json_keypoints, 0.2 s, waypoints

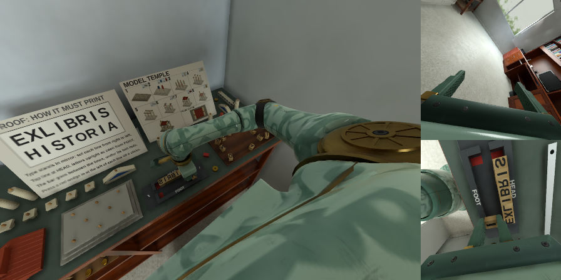R 370 -124 859, 0 0 -100, 99 -11 0, 25. L -32 376 626, -91 34 -25, 11 75 65, 110. Base. Head -38 51. Camera 121 -47 1381, 49 -39 -78, -62 -79 0
{"right": {"points": [371.0, -123.5, 979.4, 348.2, -121.5, 859.5, 392.8, -126.5, 859.3]}, "left": {"points": [76.2, 335.2, 656.3, -25.6, 425.2, 668.8, -39.3, 327.6, 584.0]}, "base": [0.0, 0.0, 0.000], "head": [-0.663, 0.893]}

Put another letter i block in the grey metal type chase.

{"right": {"points": [370.1, -122.7, 970.0, 351.8, -121.1, 850.1, 387.4, -125.1, 850.0]}, "left": {"points": [76.3, 335.2, 656.3, -25.6, 425.2, 668.9, -39.2, 327.6, 584.1]}, "base": [0.0, -0.2, 0.000]}
